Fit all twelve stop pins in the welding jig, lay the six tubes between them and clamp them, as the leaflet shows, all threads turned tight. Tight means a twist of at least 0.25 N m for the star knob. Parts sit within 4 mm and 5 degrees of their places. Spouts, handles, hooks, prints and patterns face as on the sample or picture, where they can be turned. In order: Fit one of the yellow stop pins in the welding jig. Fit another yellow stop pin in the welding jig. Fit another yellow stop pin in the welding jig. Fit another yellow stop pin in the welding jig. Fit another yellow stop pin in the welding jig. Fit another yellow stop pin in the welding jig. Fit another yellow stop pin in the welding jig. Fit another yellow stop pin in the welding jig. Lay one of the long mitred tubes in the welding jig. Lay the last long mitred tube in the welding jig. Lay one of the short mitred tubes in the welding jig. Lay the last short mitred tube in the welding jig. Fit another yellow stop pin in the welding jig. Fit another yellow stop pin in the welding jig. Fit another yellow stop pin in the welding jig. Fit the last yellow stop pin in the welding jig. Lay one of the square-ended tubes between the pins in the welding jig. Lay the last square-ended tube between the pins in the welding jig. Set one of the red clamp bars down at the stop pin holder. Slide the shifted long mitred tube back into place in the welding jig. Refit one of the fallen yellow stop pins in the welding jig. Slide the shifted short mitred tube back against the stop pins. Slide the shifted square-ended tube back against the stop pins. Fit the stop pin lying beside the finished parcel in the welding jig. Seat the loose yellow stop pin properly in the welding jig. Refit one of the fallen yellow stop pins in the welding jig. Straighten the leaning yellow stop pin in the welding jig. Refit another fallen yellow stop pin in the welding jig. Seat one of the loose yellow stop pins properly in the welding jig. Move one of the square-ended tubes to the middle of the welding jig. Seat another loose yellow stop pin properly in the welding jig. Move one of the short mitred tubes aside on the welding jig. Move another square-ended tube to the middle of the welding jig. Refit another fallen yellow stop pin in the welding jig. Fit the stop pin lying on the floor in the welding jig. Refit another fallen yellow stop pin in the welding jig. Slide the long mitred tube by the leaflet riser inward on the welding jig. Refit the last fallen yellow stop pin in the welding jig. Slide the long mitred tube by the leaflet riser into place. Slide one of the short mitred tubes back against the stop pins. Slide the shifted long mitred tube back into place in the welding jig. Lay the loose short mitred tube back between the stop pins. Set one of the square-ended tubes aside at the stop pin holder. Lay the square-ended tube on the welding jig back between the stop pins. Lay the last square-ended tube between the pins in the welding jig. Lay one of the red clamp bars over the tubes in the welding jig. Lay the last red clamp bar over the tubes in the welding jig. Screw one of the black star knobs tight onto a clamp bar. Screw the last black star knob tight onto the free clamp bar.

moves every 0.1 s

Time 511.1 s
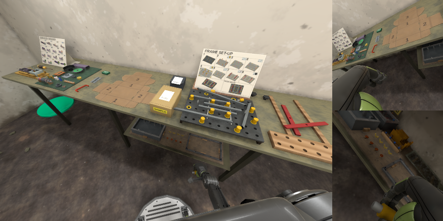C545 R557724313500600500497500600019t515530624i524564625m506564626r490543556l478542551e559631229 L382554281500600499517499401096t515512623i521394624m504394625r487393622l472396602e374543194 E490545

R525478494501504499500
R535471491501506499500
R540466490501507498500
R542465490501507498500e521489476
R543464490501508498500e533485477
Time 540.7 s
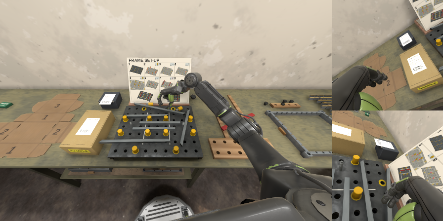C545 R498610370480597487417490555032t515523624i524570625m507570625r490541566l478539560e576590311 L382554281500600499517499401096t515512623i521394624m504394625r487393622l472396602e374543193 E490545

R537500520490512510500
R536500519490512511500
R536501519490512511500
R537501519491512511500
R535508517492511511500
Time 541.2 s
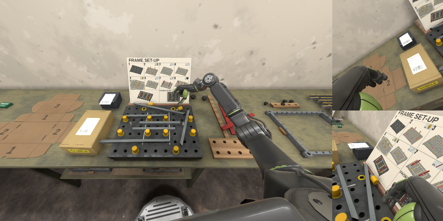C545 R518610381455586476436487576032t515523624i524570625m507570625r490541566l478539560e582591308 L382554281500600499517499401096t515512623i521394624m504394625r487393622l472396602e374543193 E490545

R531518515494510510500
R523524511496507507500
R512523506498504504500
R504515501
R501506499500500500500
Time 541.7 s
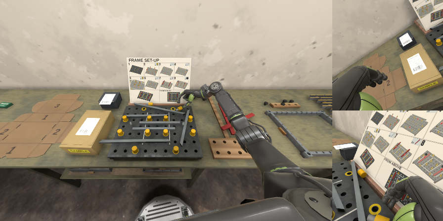C545 R526620385445580476444486582032t515523624i524570625m507570625r490541566l478539560e582594305 L382554281500600499517499401096t515512623i521394624m504394625r487393622l472396602e374543193 E490545

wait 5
R500499499
hold
hold
hold
R501505499500501500500
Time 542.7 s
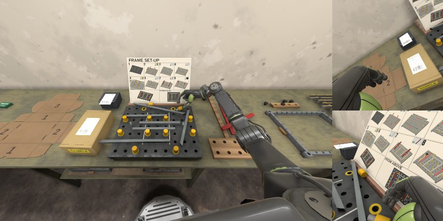C545 R526620385445580476444486582032t515523624i524570625m507570625r490541566l478539560e582595305 L382554281500600499517499401096t515512623i521394624m504394625r487393622l472396602e374543193 E490545

R501511499500503500500
R501515498
R501515499
R501512499
R501508499
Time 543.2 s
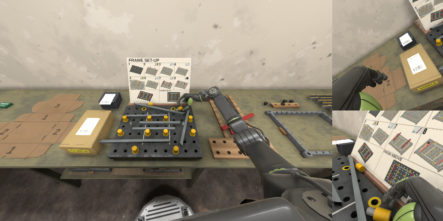C545 R526627385445580477446486583032t515523624i524570625m507570625r490541566l478539560e581597304 L382554281500600499517499401096t515512623i521394624m504394625r487393622l472396602e374543193 E490545

R501504499
hold
hold
Rt500506500i500496500m500494500
Rt500502500i500499501m500499500
Rt500507499i499498500m500497499r500500499l500500499
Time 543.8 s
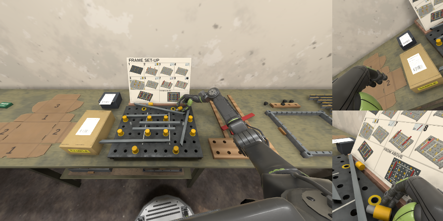C545 R526629385445580477446487583026t515527624i524567625m507567625r490541566l478539560e581598304 L382554281500600499517499401096t515512623i521394624m504394625r487393622l472396602e374543193 E490545

Rt500504500i500496500m500495500r500499500l501500500
Ri500494500m500495500
Rt500498500m500501500r500500501
Rt500501500i500499500m500499500
Rt500508498i499498499m499496499r500501499l500500499
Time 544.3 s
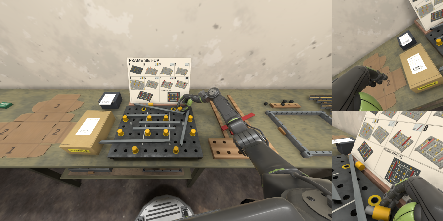C545 R526629385445580477446486583023t515527624i524563626m507566625r490540566l479539560e581598304 L382554281500600499517499401096t515512623i521394624m504394625r487393622l472396602e374543193 E490545

Rt501516496i499496498m499492498r500500497l500500497
Rt501516496i499494498m499492497
Rt501515496i499493498m500492497r500500497
R501496499r500500497l501501497
R501492499
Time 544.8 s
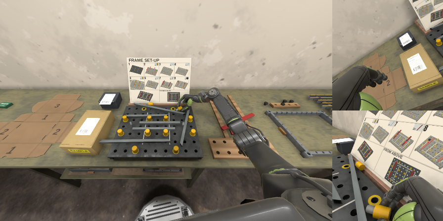C545 R526629385445580477446487583019t516530624i524564625m506564625r490540563l479539557e581598304 L382554281500600499517499401096t515512623i521394624m504394625r487393622l472396602e374543193 E490545

R501490499t501515495m500492497r500500497
R501490499t501516495r500501497l500500498e505495501
R501493499i499493498l500500498
Rt501516495m499491497r500501497l500500498
Rl500501498
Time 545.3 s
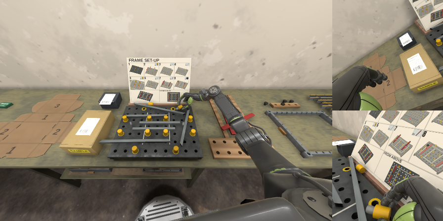C545 R526625385445580477446487583019t515530624i523563625m506564625r490541558l479540553e583596304 L382554281500600499517499401096t515512623i521394624m504394625r487393622l472396602e374543193 E490545

R501498500
R501497500
R501490499m500491496r500501499l500501499
R500482499
R499474499502500497500
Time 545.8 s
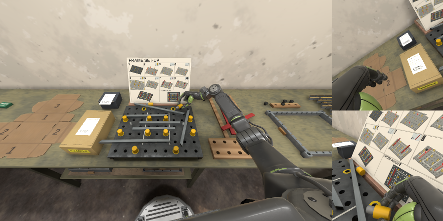C545 R526622385445580477446486583019t515530624i523563625m506564625r490542556l478541551e583595304 L382554281500600499517499401096t515512623i521394624m504394625r487393622l472396602e374543193 E490545

R497472499504499492500
R495476499507498488500
R493482499509497485500
R493488498510497484500
R493491498511498484500
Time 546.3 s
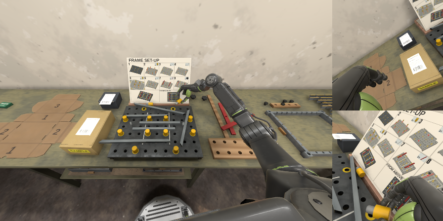C545 R523612385465593487440489579019t515530624i523563625m506564625r490542556l478542551e585589307 L382554281500600499517499401096t515512623i521394624m504394625r487393622l472396602e374543193 E490545

R493493498511498484500
R492494498511497484500
R492496498511497484500
R492497498511498485500
R492497498511498485500
